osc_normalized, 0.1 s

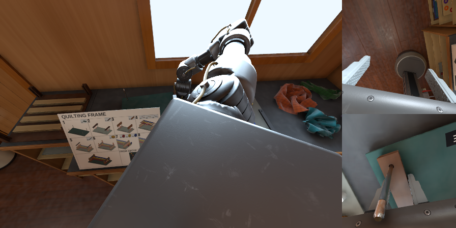R 262 -580 35, 1 -1 -100, 86 51 0, 35. L 540 331 417, 0 0 -100, 0 -100 0, 110. Base. Head -64 53. Camera 85 -68 701, 26 -55 -80, -90 -44 0

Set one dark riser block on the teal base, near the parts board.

[-0.007, 0.017, 0.000, 0.000, 0.000, 0.000, 1.00, 0.000, 0.000, 0.000, 0.000, 0.000, 0.000, -1.00, 0.000, 0.000, 0.000, 0.000, 0.000]
